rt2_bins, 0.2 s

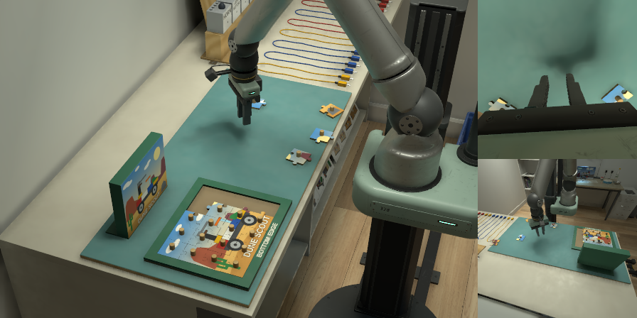R -87 -441 72, 0 0 -100, -76 -65 -1, 27. Camera 1342 67 1115, -74 -27 -62, -34 94 -1

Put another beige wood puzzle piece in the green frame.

0 86 121 128 128 128 98 191
